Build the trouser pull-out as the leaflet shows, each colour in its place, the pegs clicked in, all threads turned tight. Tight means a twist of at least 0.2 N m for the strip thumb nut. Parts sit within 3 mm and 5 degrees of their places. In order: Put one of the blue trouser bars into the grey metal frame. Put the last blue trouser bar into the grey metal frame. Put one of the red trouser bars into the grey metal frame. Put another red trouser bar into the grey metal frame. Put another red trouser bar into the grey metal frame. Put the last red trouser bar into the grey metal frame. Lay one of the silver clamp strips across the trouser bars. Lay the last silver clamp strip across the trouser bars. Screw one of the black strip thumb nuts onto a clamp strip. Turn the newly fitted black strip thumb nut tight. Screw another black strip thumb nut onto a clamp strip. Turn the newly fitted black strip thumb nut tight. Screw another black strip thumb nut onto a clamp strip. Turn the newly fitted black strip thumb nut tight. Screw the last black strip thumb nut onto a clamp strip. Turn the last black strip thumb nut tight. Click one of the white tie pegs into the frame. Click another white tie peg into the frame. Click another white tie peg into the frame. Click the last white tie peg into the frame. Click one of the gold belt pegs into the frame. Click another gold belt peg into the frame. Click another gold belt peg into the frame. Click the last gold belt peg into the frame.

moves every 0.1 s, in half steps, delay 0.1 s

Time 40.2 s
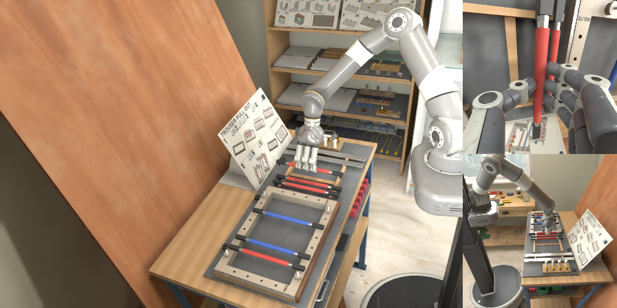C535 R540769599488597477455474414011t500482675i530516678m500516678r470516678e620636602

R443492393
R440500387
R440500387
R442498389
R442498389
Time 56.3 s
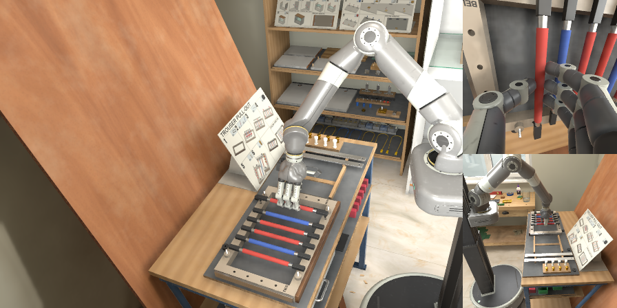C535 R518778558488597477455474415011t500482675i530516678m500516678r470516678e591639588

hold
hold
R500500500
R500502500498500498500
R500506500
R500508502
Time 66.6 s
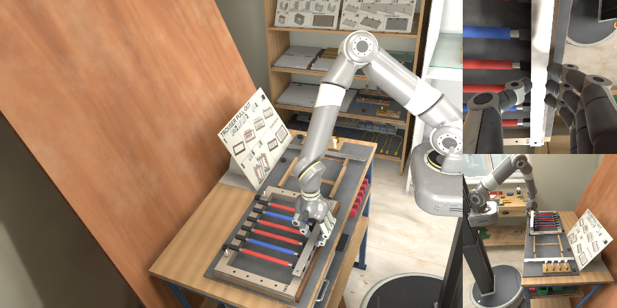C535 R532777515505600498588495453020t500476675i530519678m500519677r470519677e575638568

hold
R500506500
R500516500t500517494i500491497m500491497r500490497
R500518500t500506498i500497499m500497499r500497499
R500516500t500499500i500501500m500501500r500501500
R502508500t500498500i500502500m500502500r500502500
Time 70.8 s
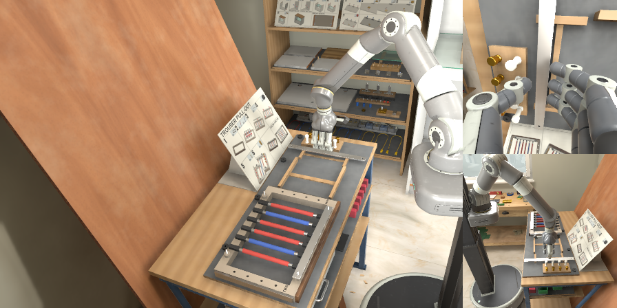C535 R567778651506599511454513412027t500474676i530524678m500524678r470524678e619638604

R498502500
R498518500
R498534498
R498538498
R500530498
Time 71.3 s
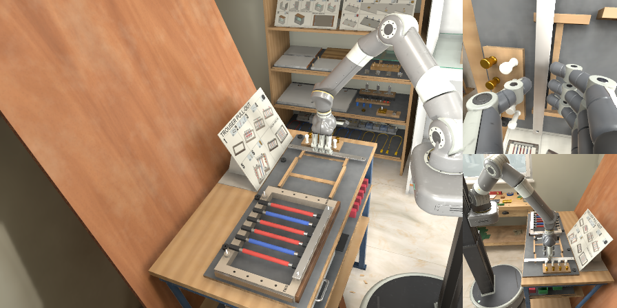C535 R566783650506599511454512412027t500474676i530524678m500524678r470524678e618640605

R499524494
R497518492498500500500
R493510487498500502500
R492504485496500502500
R492504483491500505500
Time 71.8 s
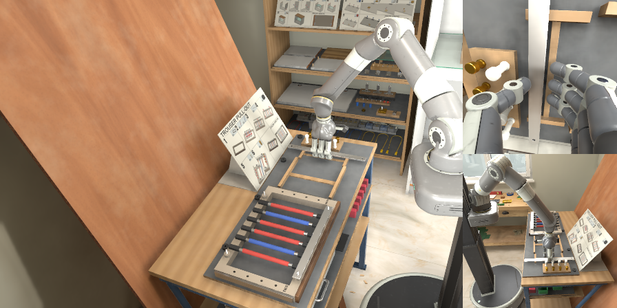C535 R565788649505599510454511412029t500472676i530524678m500524678r470524678e616644607

R493506487485500508500t500502500
R497510492481500510500
R497512492479500510500t500502500i500496500m500496500r500495500
R495512489485500508500t500501500m500495500
R495514489i500495500m500495500r500495500
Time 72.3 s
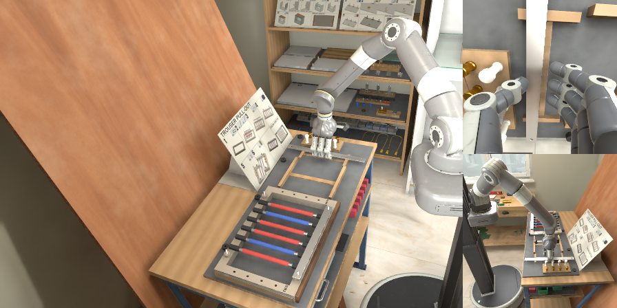C535 R565787647499600498453498412030t500469676i530523678m500523678r470522678e623647611

Rt500504499i500500499m500499500r500499500
Rt500508498i500500499m500500499r500499499
Rm500500499
hold
Rt500506499
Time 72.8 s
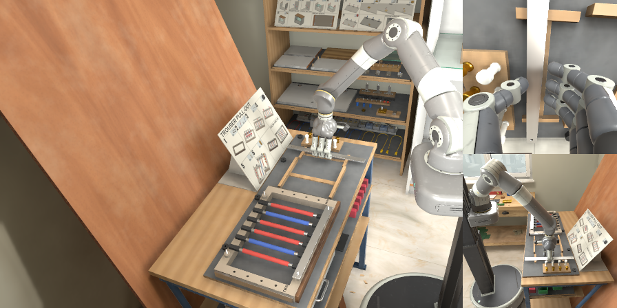C535 R565788647498600497453497412027t500469675i530520677m500520677r470519677e624648612

hold
hold
hold
hold
Rt500504500i500499500
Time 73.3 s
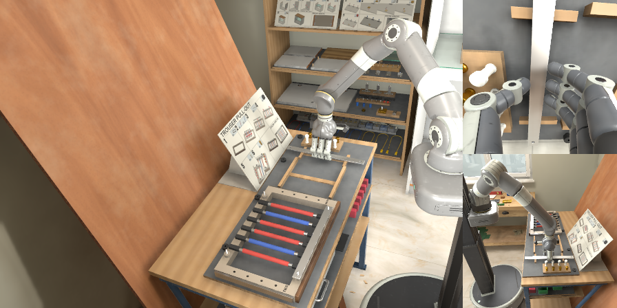C535 R564789646497600496453495412024t500473675i530520677m500520677r470519677e624649612

Rt500504499m500499500r500499500
Rt500505499i500498500m500498500r500498500
Rt500506498i500497499m500497499r500497499
Rt500507498i500496499m500496499r500496499
hold
Rt500508498i500496499m500496499r500496499
R500496500t500509498i500496499m500496499r500496499
R500476498i500495499m500495499r500495499
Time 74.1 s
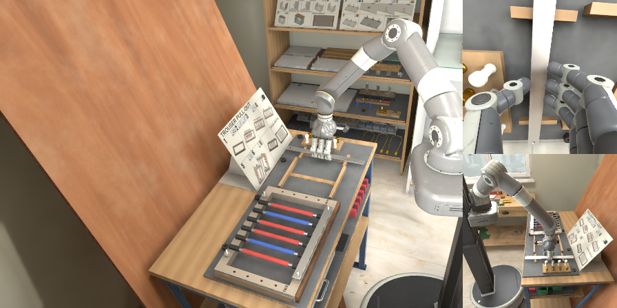C535 R564789646497600496453495412022t500474675i530520677m500519677r470518678e625649613

R500450498t500510497m500494498r500494498e516474486
R493428491500502500500t500511497i500493499m500493498r500493498e515462477
R482422480500508500500t500512496i500493498e505454470
R462434460500518500500t500513496m500493498r500492498
R444452438498528498500t500515495i500492497m500492497r500492497
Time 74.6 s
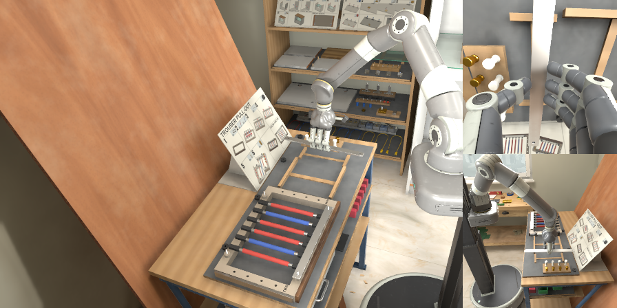C535 R561773643497600496449495414021t500474675i530519678m500519678r470518678e627640607

R427474418498534498500
R415490408500540500500t500516494r500491496
R412498402500542500500
R412498402500542500500t500518494i500491497m500491497r500491497
R412498402500544500500
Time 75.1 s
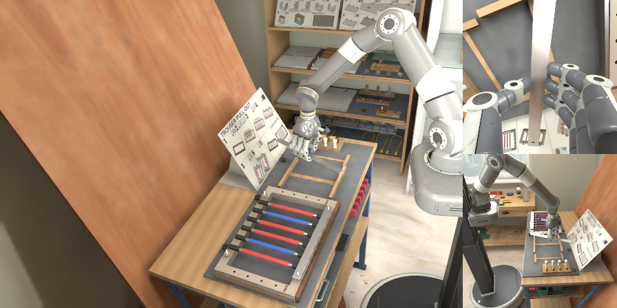C535 R540768619496600497422495438021t500474675i530519678m500518677r470517677e613633596

R414500404500544502500t500519493i500490497m500490497r500490497
R414500404500542502500e435502455
R414498402500542500500t500520492i500489496r500489496e433506450
R412498402500542500500e432510444
R412498402500542500500t500522492i500488496m500489496r500488496e432512442
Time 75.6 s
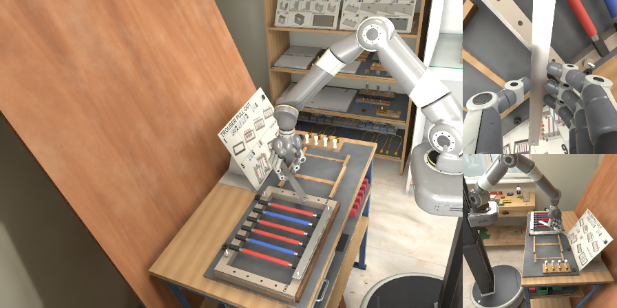C535 R515768592496600499403495475020t500475675i530519678m500518678r470517678e593632583

R412498402500542502500e434516440
R412498404502542502500e436520437
R414500402500542500500
R414498402500542502500
R417500409502540502500
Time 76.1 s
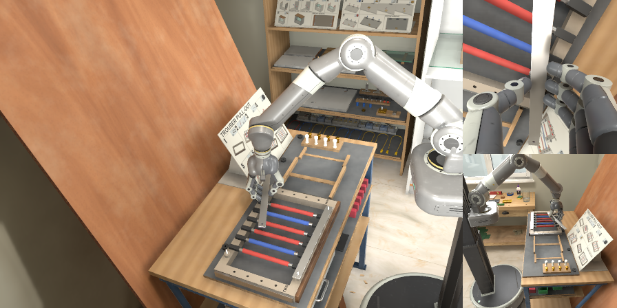C535 R491768564496600501401496516020t500475675i530519678m500518678r470518678e574638566

R423500415502538502500
R439506431500530502500
R457516451500520502500
R477528475500512502500
R493534493
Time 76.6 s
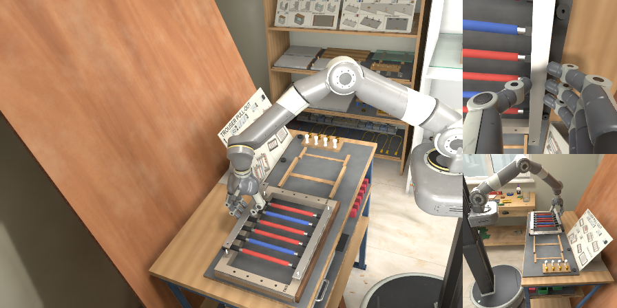C535 R474771545496600503410495543020t500475675i530519678m500518678r470517678e561648550

R500522500
hold
hold
hold
hold
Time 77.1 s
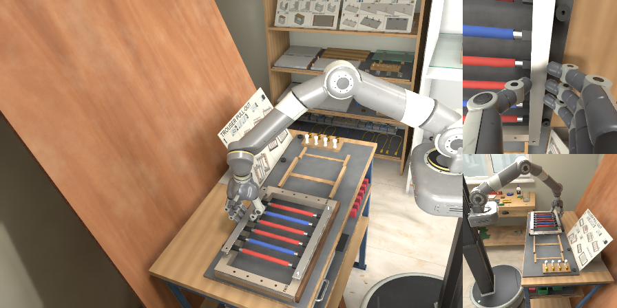C535 R474775545495600503410495544020t500475675i530519678m500518678r470517678e559651549

R500498502
R500498504
R498502502
R500506500
R500508500
R500508500
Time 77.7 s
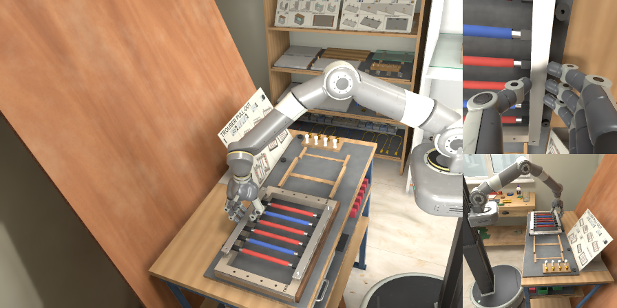C535 R474776545495600503410495544020t500475675i530519678m500518678r470517678e559652549

hold
hold
hold
R502506500
R502516500t500516494i500491497m500492497r500491497
R500520500t500505498i500497499m500497499r500497499
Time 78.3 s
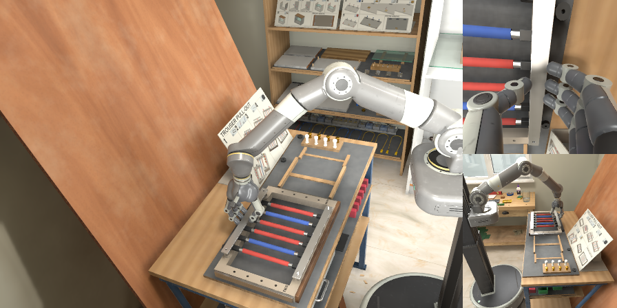C535 R473777545495600503410495544020t500475675i530519678m500518678r470517678e558653549

R500516500t500499500i500501500m500501500r500501500
Rt500498500i500502500m500502500r500502500
R500500500t500497500i500503500m500503500r500503500
Ri500503500m500503500r500503500
hold
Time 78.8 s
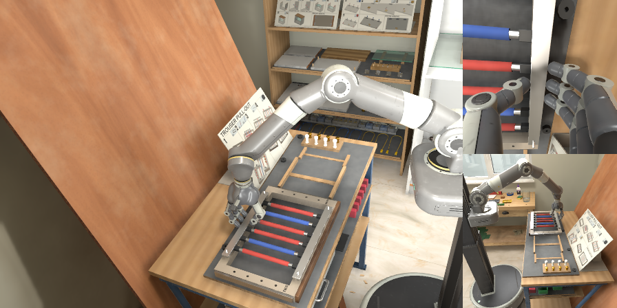C535 R474781545495600503411495544025t500472676i530521678m500520678r470520678e557654549

Ri500503500m500504500r500505500
Rt500501500i500503500
R500498500m500503500
R500484500r500502500
R500468500
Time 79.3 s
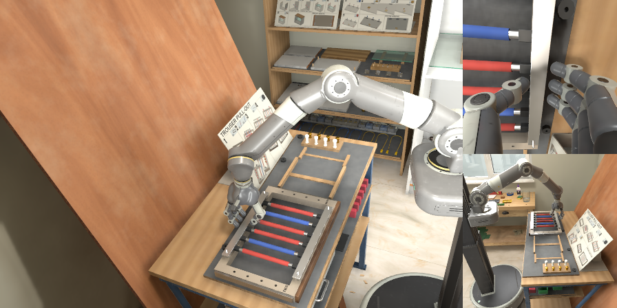C535 R474780545495600503410495544031t500471676i530526678m500525678r470525678e558654549

R502456500
R502454500
R500460500
R500470500
R500484500
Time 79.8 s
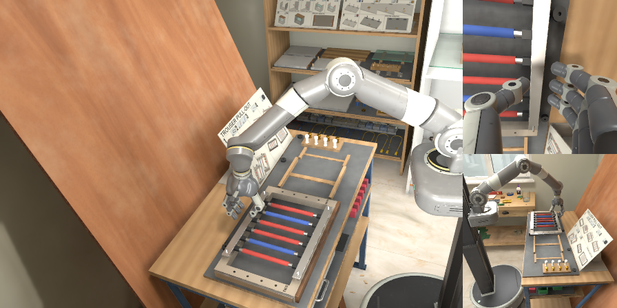C535 R474770545495600503410494544031t500472676i530526678m500526678r470526678e560648549

hold
hold
Ri500501500r500501500
Rt500491504i500514503m500509503r500514503
Rt500470507i500540506m500530506r500541504
Rt500450504i500571495m500551503r500574493
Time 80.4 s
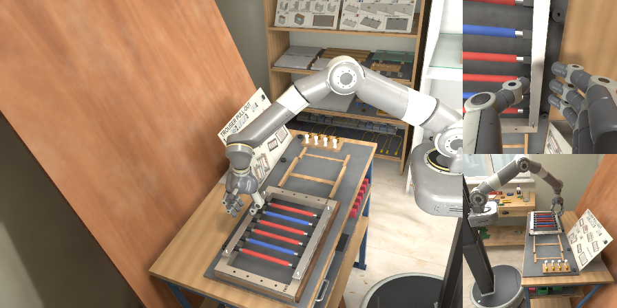C535 R474768545495600503410495544034t500470676i530529679m500528679r470529679e561647549

Rt500445497i500573483m500551497r500578479
Rt500462494m500536494r500557475
Ri500523487m500518495
Rt500489496i500516489r500512491
Rt500494498i500513490
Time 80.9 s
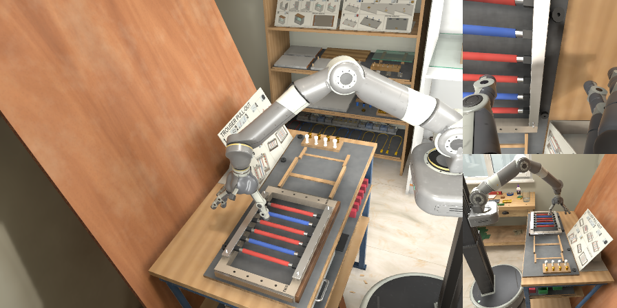C535 R474768545495600503410495544152t500412678i530612667m500588679r470620661e561647549

R500496500t500501499m500496500
R500476500t500512500m500488500
R498456500500498500500e511482505
R493452493500484500500t500510499m500490499
R484462484498468500500t500508499m500490499
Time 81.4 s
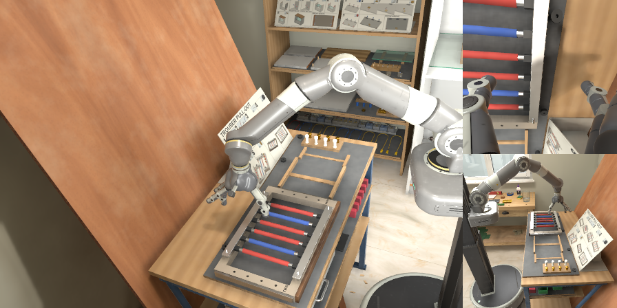C535 R473763545495600503410495544139t500417677i530625657m500579679r470625657e562645549

R467482468494444499500t500507499m500489499
R454496459494422499500t500506500m500488500
R450502456494416499500t500507499m500487500e471560511
R454500457492420499500t500508500m500487501
R458504461492424499500t500508499m500487500
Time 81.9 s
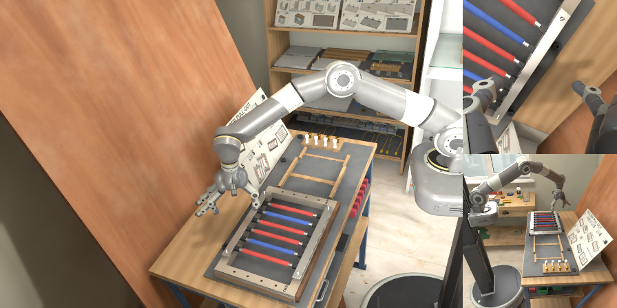C535 R464758536496600496401496487112t500427676i530625657m500562678r470625657e558653551

R460512463494432499500t500508500m500488500
R462520464496436500500t500509500m500488500
R469534470496448498500t500510500m500488500
R478550480498464498500t500510500m500488500
R487554489500478500500t500510500m500488500
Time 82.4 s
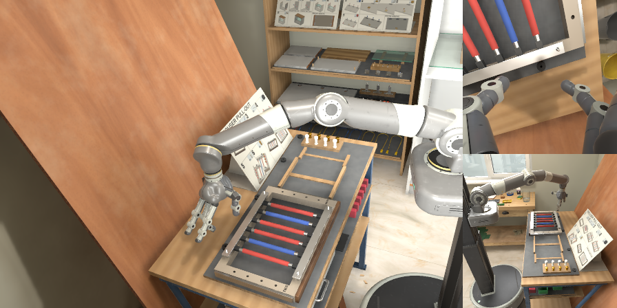C535 R454762526503599489428495431081t500439676i530625657m500544678r470625657e548676543

R494546495t500510500m500488500
R498528500500498502500t500512500m500494500
Rt500512500m500495500
R500500500t500512500m500496500
Rt500512500
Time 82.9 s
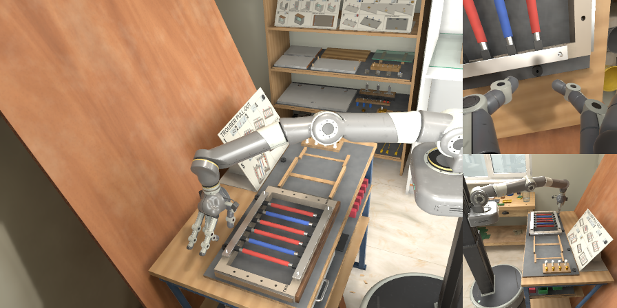C535 R452772525505599489435495424052t500454676i530625657m500530678r470625657e546686539

Rt500512500
Rt500502499i500499500m500497499
Rt500507498i500497502m500486496r500497502
R500500500t500505500i500500499m500501500r500499500
R500514500t500508499i500498502m500492498r500498501
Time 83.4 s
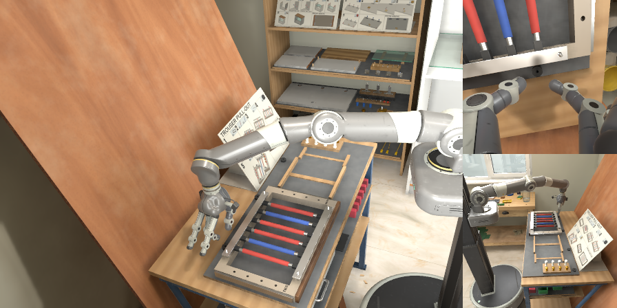C535 R452772524504599489435495424034t500466675i530623658m500523677r470624658e546685539

R500530500t500499501i500502499m500507502r500502498
R500540500t500501501
R500540500
R500538500
R500540502
